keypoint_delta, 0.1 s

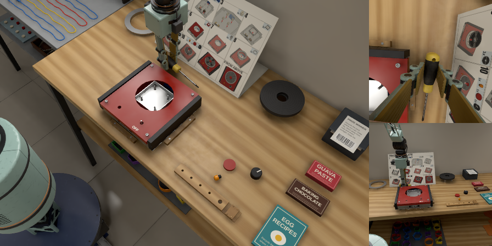R -58 898 863, 0 100 0, 73 0 69, 32. Base. Camera 947, 0 84 55, 100 0 0

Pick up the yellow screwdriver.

R503450494507500509489500495 B500500500
